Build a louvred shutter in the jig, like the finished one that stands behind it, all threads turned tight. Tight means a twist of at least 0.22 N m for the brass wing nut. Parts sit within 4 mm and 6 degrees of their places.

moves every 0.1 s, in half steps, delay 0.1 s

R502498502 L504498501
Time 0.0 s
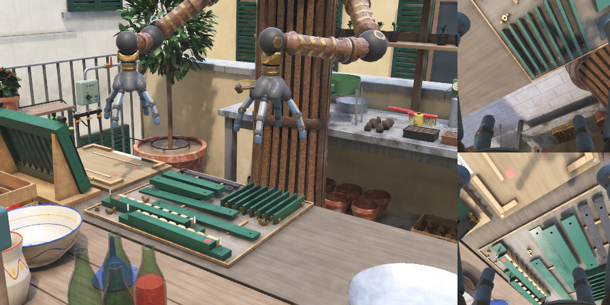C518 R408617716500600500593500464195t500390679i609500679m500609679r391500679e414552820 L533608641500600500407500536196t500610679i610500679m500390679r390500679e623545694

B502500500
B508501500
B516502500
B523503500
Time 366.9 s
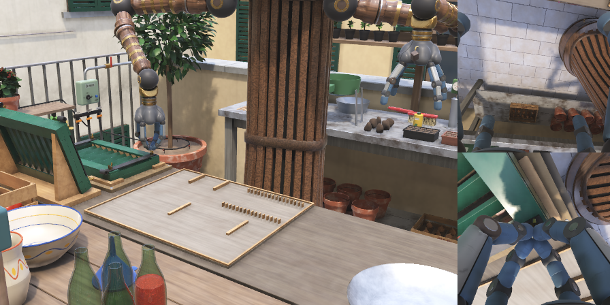C518 R420657749500600500593500464004t500487675i511499674m500510674r489499673e384519821 L648580645500600500405500469196t500610679i610500679m500390679r390500679e713528723

R501518504t500496502i505501503m500505503r495501503
R498520502500504500500t500501500i503501502m500502502r502501499
R496520503500524500500t500507497i497501499m500496499r510501495
R496518503500548500500t500509496i495502498m501495498r513501493
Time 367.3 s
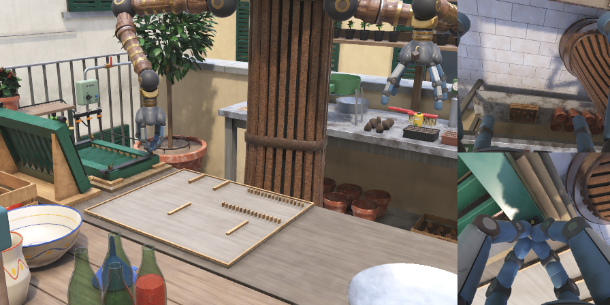C518 R420657749500600500592500461006t500483677i509497672m499509672r485500676e384521821 L648580645500600500405500469196t500610679i610500679m500390679r390500679e713528723

R494518503500576500500t500505497i498503500m501498500r508501496
R496518503500598500500t500502499i502503503m501502503r502501499
R497516505500608500500t500503498i500503501m500501502r503501498
R497516505500610500500t500504498i498503501m500500502r504501498
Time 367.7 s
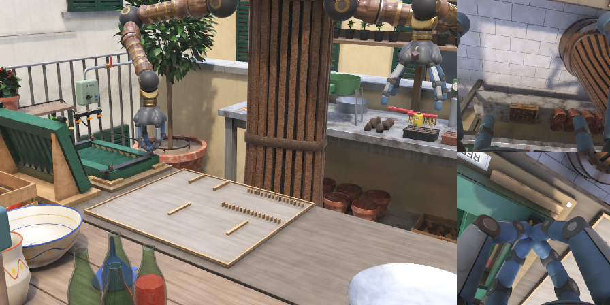C518 R420657749500600500552500415004t500484677i510497673m500508671r487499675e390532832 L648580645500600500405500469196t500610679i610500679m500390679r390500679e713528723

R499516504500610500500t500505497i497503499m500498500r506501496
R499516504502608500500m499498501r505501497
R499518504502604500500m499499501e551572529
R501516504500598500500t500504498e526536511
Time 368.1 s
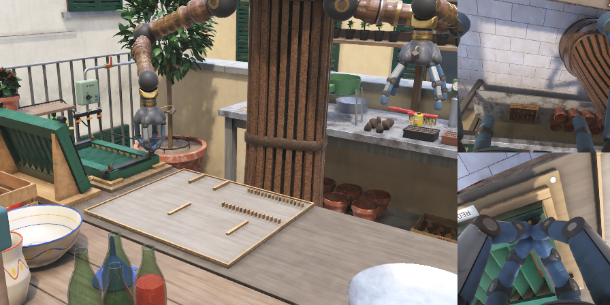C518 R420657749500600500474500403004t500484676i510497673m501508672r488499675e402551845 L648580645500600500405500469196t500610679i610500679m500390679r390500679e713528723

R502516502500596500500e508516501
R504516499500596498500t500505498i495503498m498498500r505501497e503512495
R504516497500596498500e503512495
R503516495500596500500r505501497e503514495
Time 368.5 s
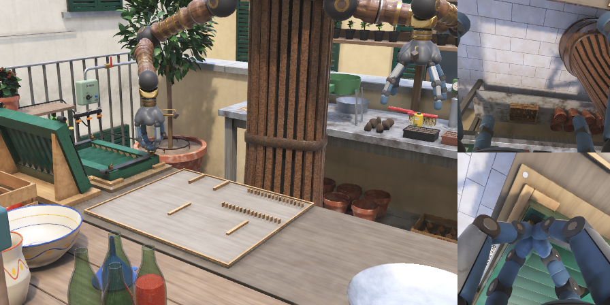C518 R419658750500600500416500445003t500485676i511497674m502508672r489499674e405555847 L648580645500600500405500469196t500610679i610500679m500390679r390500679e713528723

R503516492500588500500e501512494
R502516488498552498500i495502498r504501498e501510494
R500514484498518500500t500502499i496501498m500497499
Rt500501500r503501498
